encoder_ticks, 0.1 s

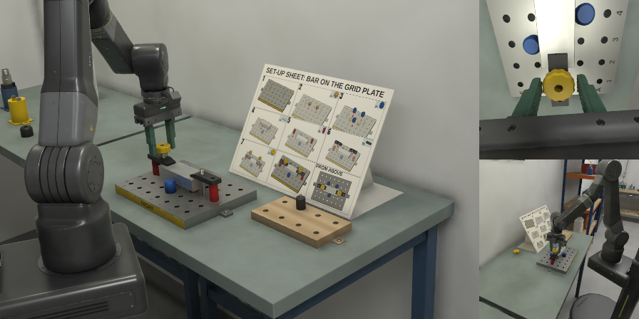R joints -64 30 101 0 48 128, 300 340 971, 0 0 -100, -90 -44 0, 46. Torso joints 494. Camera 66 -1233 1547, 25 90 -37, 95 -29 -7
1323,2393,3200,2046,2600,3504,46,494

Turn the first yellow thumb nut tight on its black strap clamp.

1322,2394,3201,2044,2598,3204,46,494
